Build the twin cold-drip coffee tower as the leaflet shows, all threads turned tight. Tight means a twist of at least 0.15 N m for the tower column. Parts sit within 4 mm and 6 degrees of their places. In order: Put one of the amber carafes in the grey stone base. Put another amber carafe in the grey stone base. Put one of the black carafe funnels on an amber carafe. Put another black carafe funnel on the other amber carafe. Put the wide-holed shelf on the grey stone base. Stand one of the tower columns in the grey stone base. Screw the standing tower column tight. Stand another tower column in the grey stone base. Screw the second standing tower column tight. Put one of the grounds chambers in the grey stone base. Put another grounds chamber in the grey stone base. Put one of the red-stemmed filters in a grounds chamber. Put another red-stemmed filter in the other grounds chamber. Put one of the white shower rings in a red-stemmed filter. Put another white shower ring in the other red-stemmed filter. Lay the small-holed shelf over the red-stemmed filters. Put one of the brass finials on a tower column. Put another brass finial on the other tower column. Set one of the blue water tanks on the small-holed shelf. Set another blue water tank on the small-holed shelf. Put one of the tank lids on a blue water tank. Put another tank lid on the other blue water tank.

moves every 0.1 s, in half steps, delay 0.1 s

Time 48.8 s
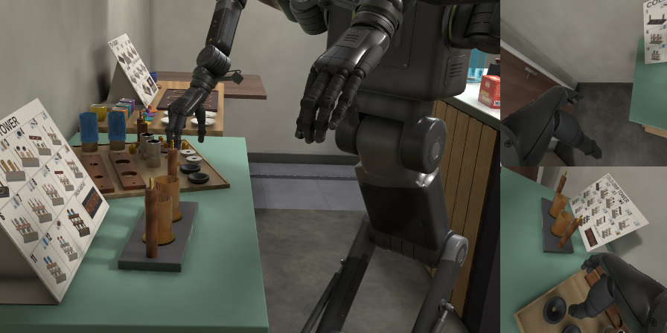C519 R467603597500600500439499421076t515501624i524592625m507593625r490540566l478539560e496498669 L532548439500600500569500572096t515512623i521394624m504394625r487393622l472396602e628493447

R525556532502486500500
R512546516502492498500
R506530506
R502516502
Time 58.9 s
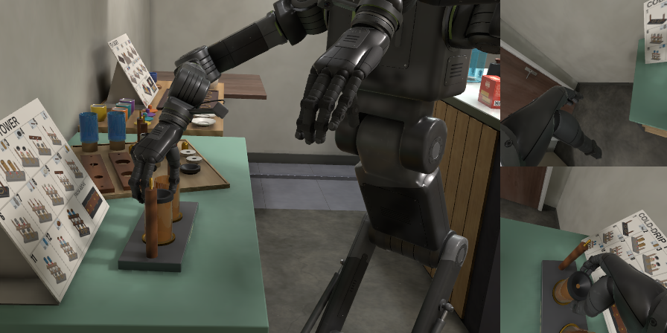C519 R460602508501600499440500420063t515508624i524586626m507586625r490543557l478542551e471555607 L532548439500600500569500572096t515512623i521394624m504394625r487393622l472396602e628492447

R503440536t500497500l501499503
R503432558r500501503
R503432574r500500502l500500502
R504434584r500500502
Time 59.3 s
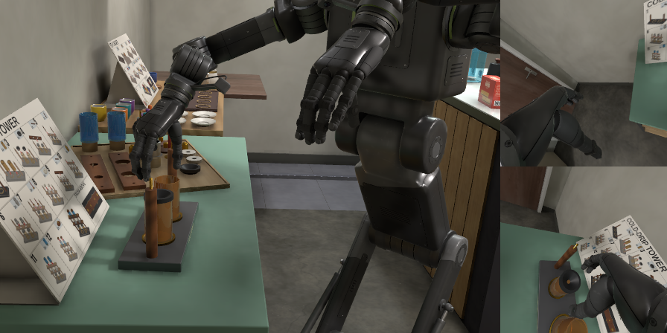C519 R461590515500600499440499420076t515501624i524592625m507592625r490541563l478540556e468548614 L532548439500600500569500572096t515512623i521394624m504394625r487393622l472396602e628492447

R506440590
R506454596r500499501l500500502
R506468602r500499501
R504486606l501500501
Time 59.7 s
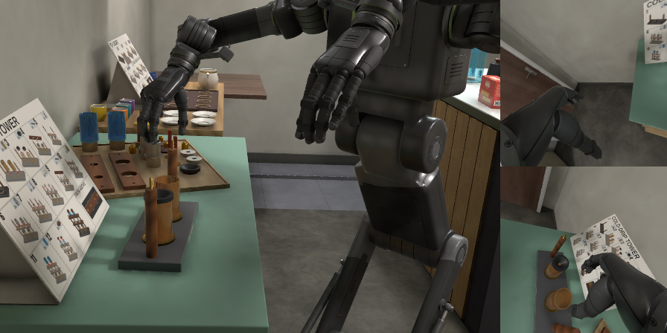C519 R461578534500600499440499420076t515501624i524592625m507592625r490541565l478540558e469536633 L532548439500600500569500572096t515512623i521394624m504394625r487393622l472396602e628492447

R506502608502500500500
R506516606
R506524602l500499500
R506528602
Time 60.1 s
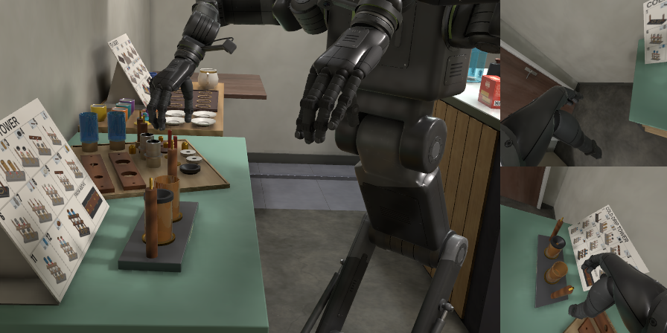C519 R462578557500600500440500420076t515501624i524592625m507592625r490540566l479540559e479517655 L532548439500600500569500572096t515512623i521394624m504394625r487393622l472396602e628492447

R506530600e561408545
R504534600e557424533
R504536600e552442525
R506540600
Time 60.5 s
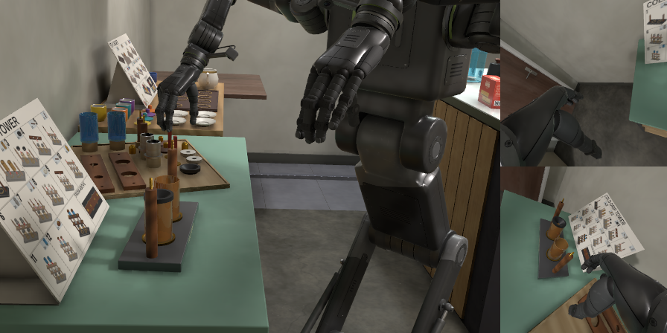C519 R463585579500600500440500420076t515501624i524592625m507592625r490540566l478539559e492496665 L532548439500600500569500572096t515512623i521394624m504394625r487393622l472396602e628492447

R506544596
R506550592
R504556588
R504562586
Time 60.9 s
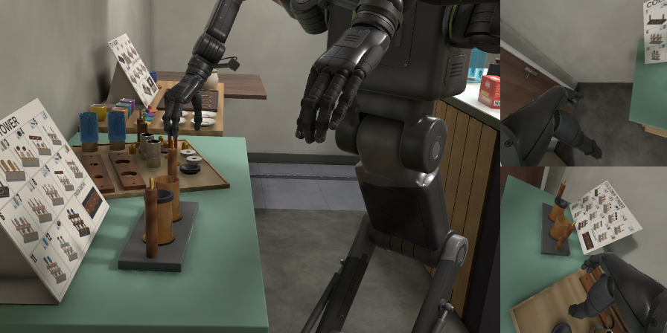C519 R464595600500600499440500420076t515501624i524592625m507592625r490540566l478539559e501491670 L532548439500600500569500572096t515512623i521394624m504394625r487393622l472396602e628492447

R504564584
R505560574
R505556564
R503548542
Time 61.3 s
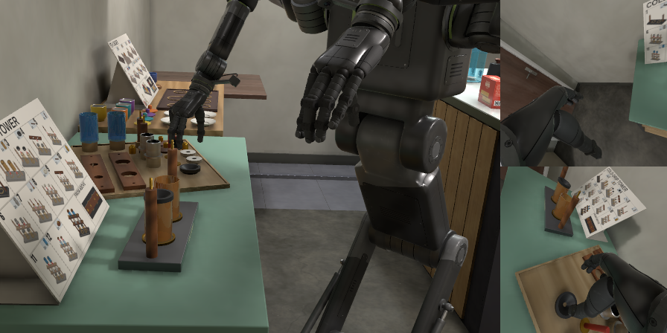C519 R464608618500600499440500420076t515501624i524592625m507592625r490540566l478539559e507499675 L532548440500600500569500572096t515512623i521394624m504394625r487393622l472396602e628492447

R500540520
R500526506
R500514500
hold
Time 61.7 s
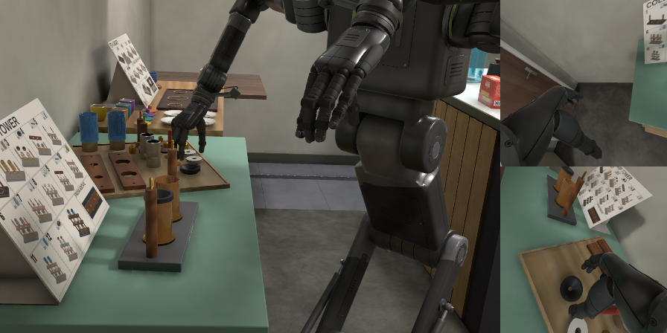C519 R464617624500600499440500420076t515501624i524592625m507592625r490540566l478539559e508506677 L532548440500600500569500572096t515512623i521394624m504394625r487393622l472396602e628492447

R502500498
hold
hold
R500498498
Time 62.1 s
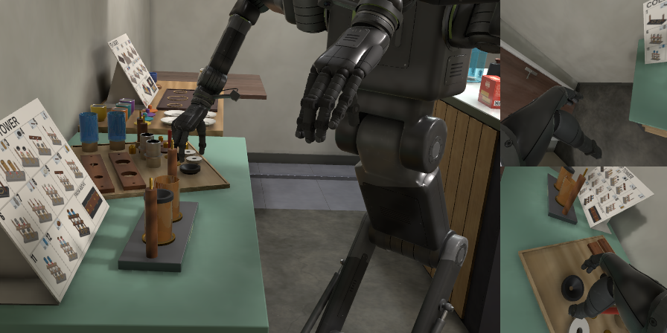C519 R465618625500600500440500420076t515501624i524592625m507592625r490540566l478539559e508507677 L532548439500600500569500572096t515512623i521394624m504394625r487393622l472396602e628492447

hold
R498498496
hold
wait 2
R500512498
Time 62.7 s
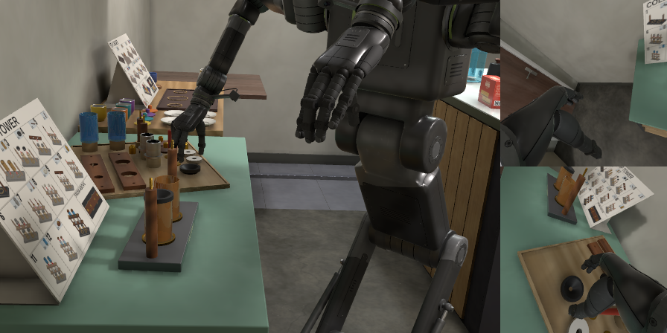C519 R464618624500600500440500420076t515501624i524592625m507592625r490540566l478539559e508507677 L532548439500600500569500572096t515512623i521394624m504394625r487393622l472396602e628492447

R500528496
R500534496
R500532498
R500524498
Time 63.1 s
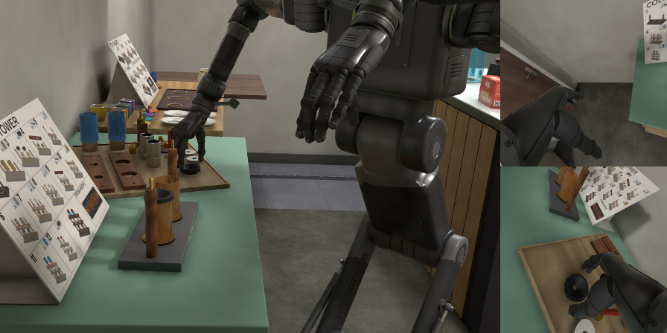C519 R464624624500600500440500420076t515501624i524592625m507592625r490540566l478539559e507512677 L532548439500600500569500572096t515512623i521394624m504394625r487393622l472396602e628492447

R502514498
hold
hold
hold
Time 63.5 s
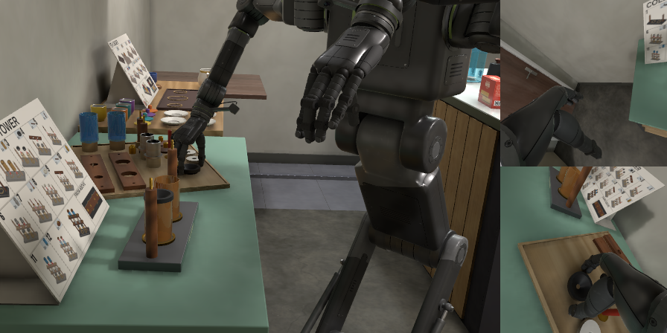C519 R464627624500600500440500420076t515501624i524592625m507592625r490540566l478539559e507516677 L532548439500600500569500572096t515512623i521394624m504394625r487393622l472396602e628492447

Rt500503500i500497500m500497500
Rt500505500i500495500m500495500
Rt500505500i500495500m500495500
Rt500505500i500495500m500495500
Rt500504500i500495500m500495500
Rt500504500i500495500m500495500
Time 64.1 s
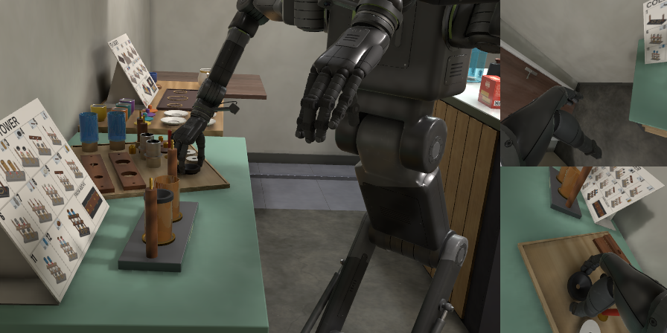C519 R464627624500600500440500420065t515507624i524587625m507587625r490540566l478539559e507516677 L532548439500600500569500572096t515512623i521394624m504394625r487393622l472396602e628492447

Rt500504500i500495500m500495500
Rt500504500i500495500m500495500
Rt500499500i500495500m500495500
Rt500502500i500499500m500499500
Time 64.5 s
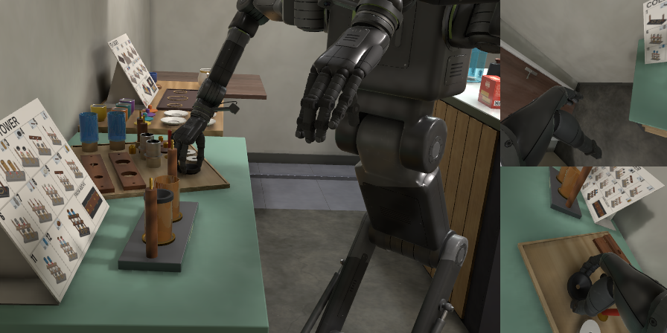C519 R464627624500600500440500420056t515510624i524580625m507581625r490540566l478539559e507516677 L532548439500600500569500572096t515512623i521394624m504394625r487393622l472396602e628492447

Rt500509500i500498500m500498500r500501499l501501499
Rt501516499i499496500m500496499r500500497l501500497
R500496498t501516498i499494499m500494498l501500497
R498482494t501516498i499491499m500492498r500500497l501500497
R496464488500502500500m500491498r500500497l501501498
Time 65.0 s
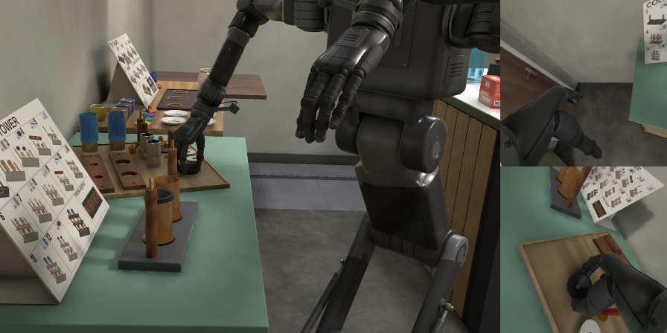C519 R464627624500600500440500420053t515512624i524580626m507580625r490540564l479539557e507516677 L532548440500600500569500572096t515512623i521394624m504394625r487393622l472396602e628492447

R491450472500508500500l500500498
R485442454500512500500r500500497l500500498
R477430438500516500500
R473422429500520500500r500501497l500501498
